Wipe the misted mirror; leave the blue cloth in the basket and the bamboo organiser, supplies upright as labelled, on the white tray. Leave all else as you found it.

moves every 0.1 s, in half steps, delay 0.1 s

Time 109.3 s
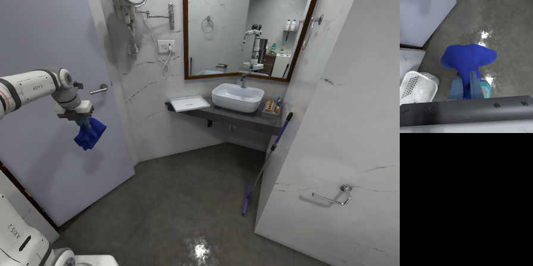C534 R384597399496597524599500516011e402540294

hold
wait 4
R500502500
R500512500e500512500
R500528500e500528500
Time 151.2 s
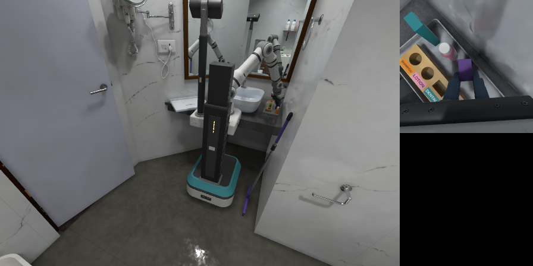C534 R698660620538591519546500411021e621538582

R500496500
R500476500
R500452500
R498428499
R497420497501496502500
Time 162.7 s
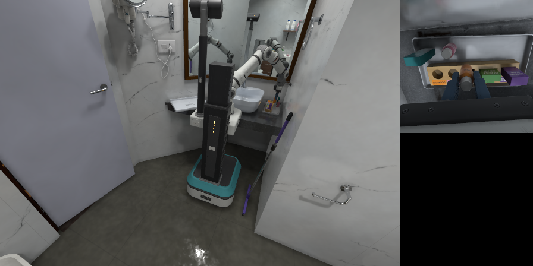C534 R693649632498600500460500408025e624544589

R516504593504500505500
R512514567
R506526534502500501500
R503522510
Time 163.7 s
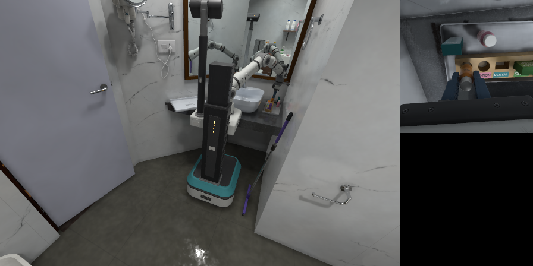C534 R697654649495600502460500408025e629559600

R499510498
R500510500
R502506499
R504504499
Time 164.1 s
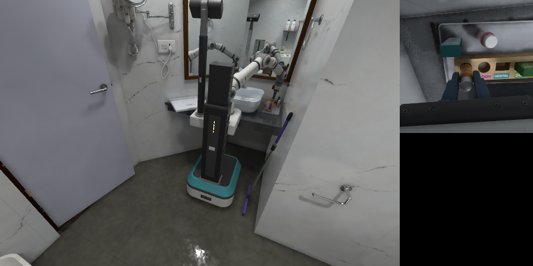C534 R697656649494600503460500408025e629560600

R503504497499500496500
R498506501498500494500
R496508501498500492500
R496510501495500491500
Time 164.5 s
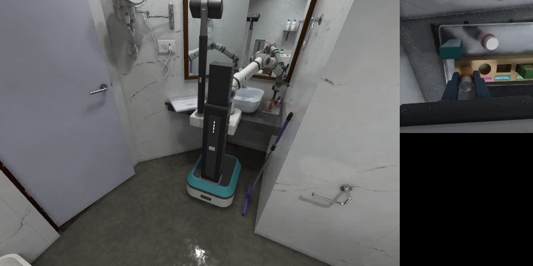C534 R697657649497600502460501408025e629559600

R496510501495500491500
R496508501497500490500
R496508501498500492500
R496508501496500493500
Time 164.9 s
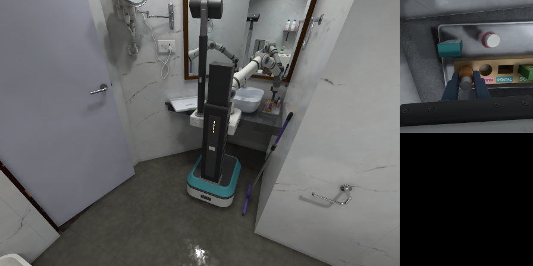C534 R696659649504600499460501408025e627558601

R498512501
R500512500
R499512498
R500508500
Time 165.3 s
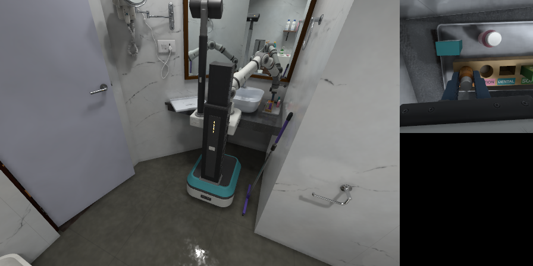C534 R696661649506600497460500408025e627559602

R500500500
hold
hold
hold
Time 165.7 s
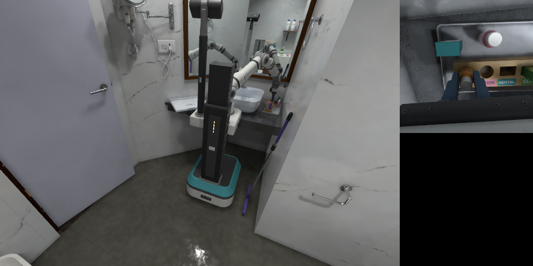C534 R696661649506600497460500408025e627559602

hold
hold
R500500500500500500510
R500500500500500500509
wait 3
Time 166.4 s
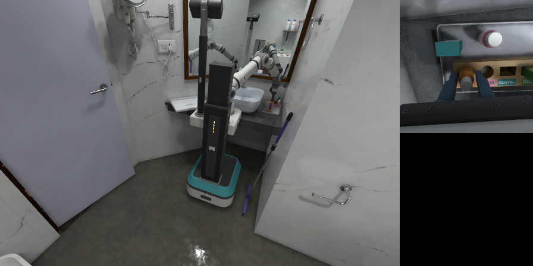C534 R696661649506600497460500408034e627559602

R500486500
R500464500
R500440500
R504426499500500500514
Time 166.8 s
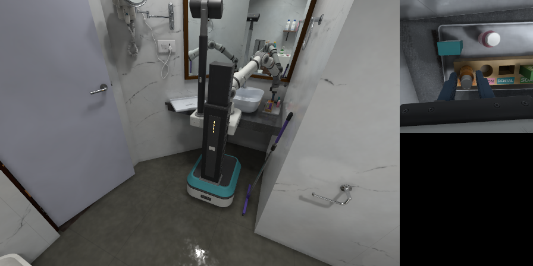C534 R696657649506600497460500408034e625556601

R529442498500504500500
R563476493500508500500
R575506494498508501500
R561514494500508500500
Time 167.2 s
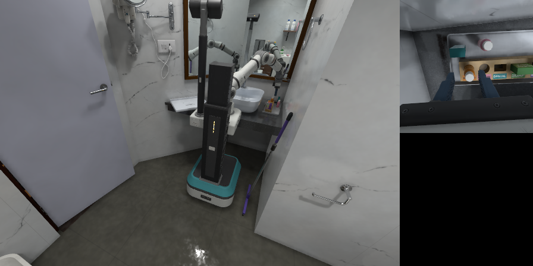C534 R702647649506600497457500409048e627557600

R535508498
hold
R504500499
hold
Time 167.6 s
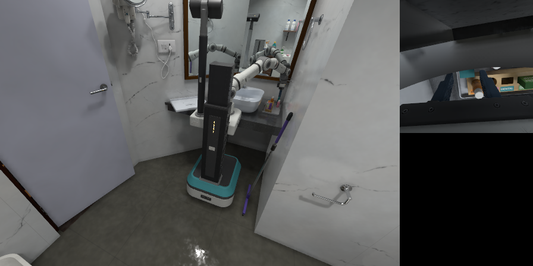C534 R711649648506600497454500411048e632566600

hold
R499510498
R499528498
R501540496
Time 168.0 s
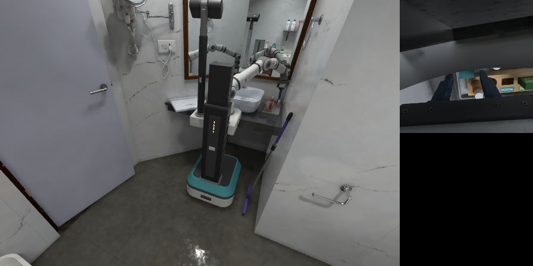C534 R711651648506600497454500411048e633566601

R499544498
R500530500
R500514500
hold
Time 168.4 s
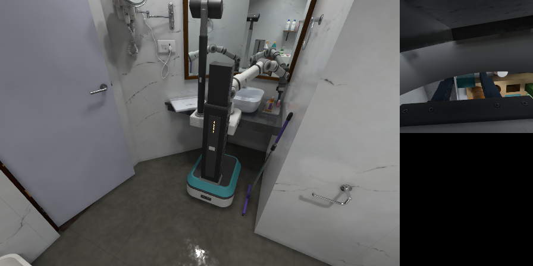C534 R711658647506600497454500411048e634569601

hold
R500498500500500500476
hold
hold
hold
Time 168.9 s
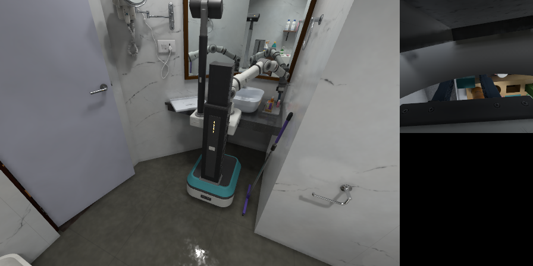C534 R711658647506600497454500411038e634569601

hold
hold
hold
R500486500500500500494
R500464500
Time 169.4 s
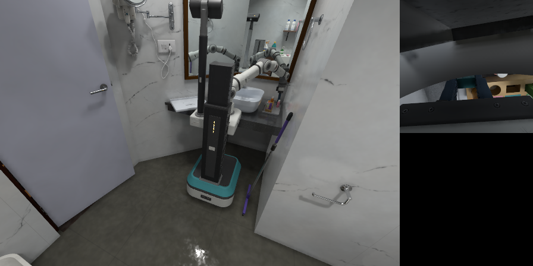C534 R711658647506600497454500411029e634569601

R493442496499500502500
R484430488499500504500
R461444468499500511500
R435472445498500520500
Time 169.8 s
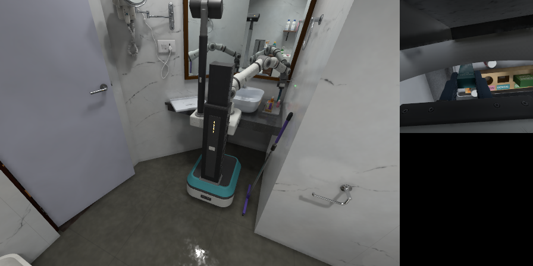C534 R707645644503600497454498411029e630560598

R419494433497498524500
R416502432499498525500
R436510447500498519500
R463524467499500511500
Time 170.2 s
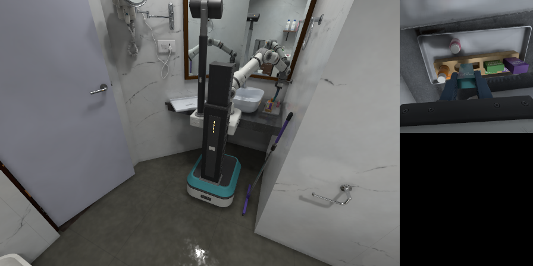C534 R691645631488599496456491410029e626548591

R486526488498500507500
hold
R499502498
hold
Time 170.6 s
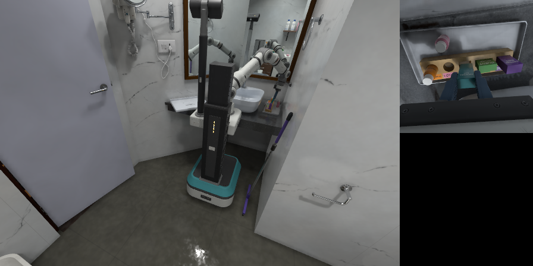C534 R690648630485599495457489411029e627549591

R500500500
R501502502
R501506502499498498500
R499508502
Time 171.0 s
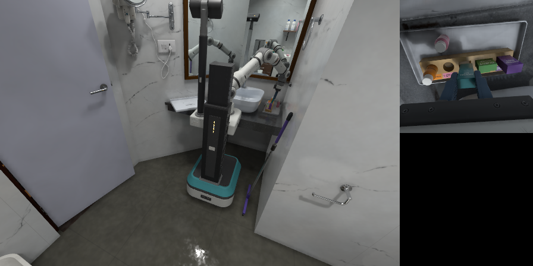C534 R689649630485599495457489411029e627549591

R498510501
R502508501
R507506502
R505504503501500498500
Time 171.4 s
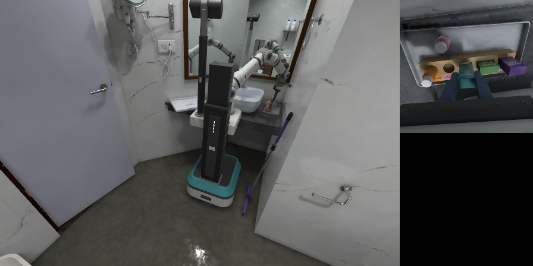C534 R690651630486599495457489410029e627550592

R498506501502500493500
R493504498501500489500
R491504499501500489500
R494506500501500489500
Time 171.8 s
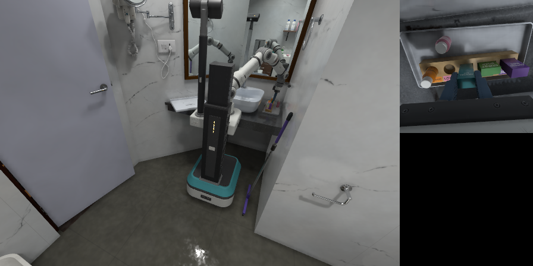C534 R689652630492600496457493410029e625547591

R494508500501500489500
R494506500501500489500
R493506498501500489500
R493508498501500489500
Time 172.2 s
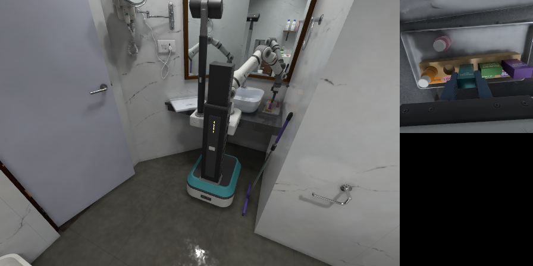C534 R688653630500600496456497410029e622544591

R494508500501500489500
R494506500501500489500
R496508499
R498510499499500498500
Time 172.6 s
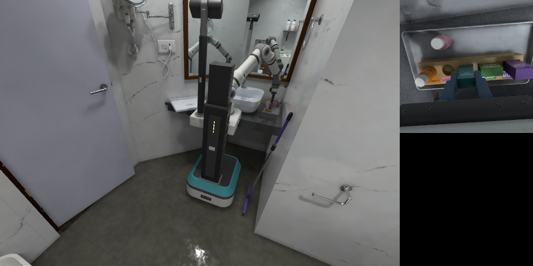C534 R687655630506600497456500410029e620542591

R500512500
R500510500
hold
R500500500
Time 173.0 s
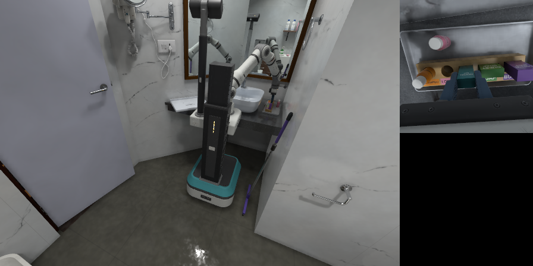C534 R687657630506600497456500410029e621543592

hold
hold
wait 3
R500500500500500500510
R500500500500500500508
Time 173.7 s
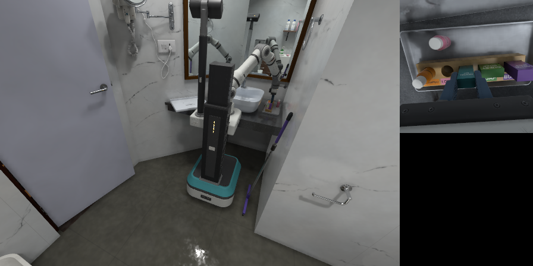C534 R687657630506600497456500410029e621543592

hold
hold
R500488500
R500468500
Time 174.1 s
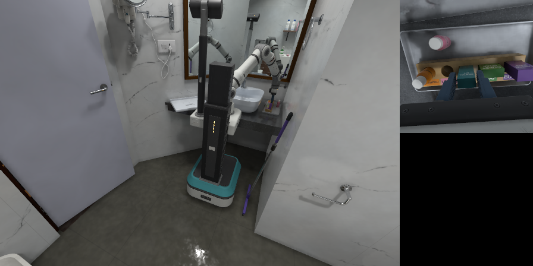C534 R687657630506600497456500410037e621543592

R511454501
R528450504499498498500
R554468506499496496500
R578494508499494496500
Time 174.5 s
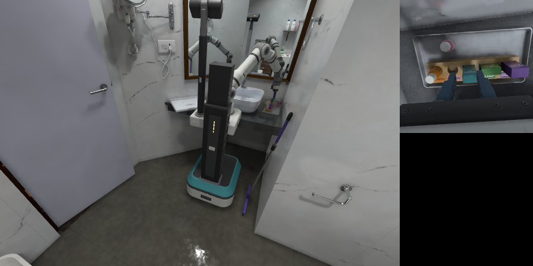C534 R693647631508600497457500410037e620542591

R580510507
R562512506499496498500
R535506506
R515502502
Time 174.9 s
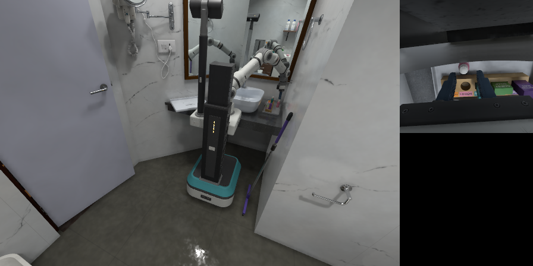C534 R706649632509600496460500408037e628551592

R504500499499500498500
hold
hold
R501516502
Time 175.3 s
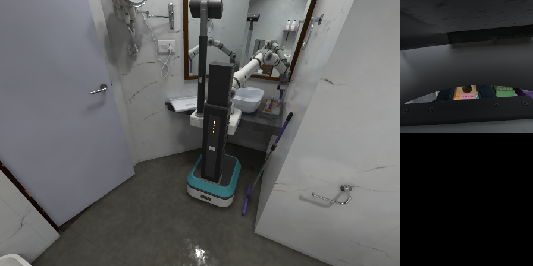C534 R706649632510599496460500408037e628551592

R501534502
R501542502
R500538500
R500522500
